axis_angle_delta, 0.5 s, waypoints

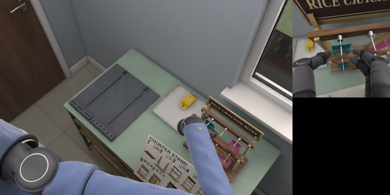R 714 -558 261, 57 -20 -79, -40 -92 -5, 59, tips 0 -41 177, 15 42 178, -15 38 177. Base. Camera 18 -694 1620, 43 31 -85, 52 -85 -4

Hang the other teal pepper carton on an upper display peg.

position: -1.3 0.3 0.9; rotation: -0.28 -0.41 0.87 0.3; gripper: 6.0; thumb: 0.0 -0.1 0.0; index: 0.0 -0.2 0.0; middle: 0.0 0.3 0.1
base: 0.0 0.0 0.0
